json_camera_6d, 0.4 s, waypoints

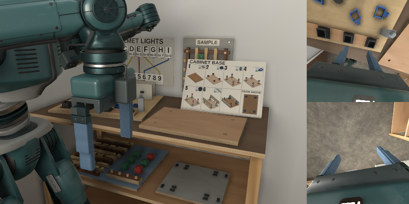R -72 69 432, 0 96 29, 37 -27 89, 110. L -197 -95 1342, 1 96 28, 96 7 -27, 56. Base. Camera 462, 0 -96 -29
{"right": {"position": [-0.072, 0.069, 0.432], "rotation": [-0.929, -0.103, 0.357, 0.371, -0.267, 0.889], "gripper": 0.110}, "left": {"position": [-0.197, -0.095, 1.342], "rotation": [0.276, -0.270, 0.922, 0.961, 0.072, -0.267], "gripper": 0.056}, "base": [0.000, 0.000, 0.000]}

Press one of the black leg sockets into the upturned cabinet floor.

{"right": {"position": [-0.072, 0.069, 0.433], "rotation": [-0.928, -0.103, 0.357, 0.371, -0.266, 0.890], "gripper": 0.110}, "left": {"position": [-0.240, -0.023, 1.379], "rotation": [0.275, -0.274, 0.922, 0.961, 0.079, -0.264], "gripper": 0.056}, "base": [0.000, 0.000, 0.000]}
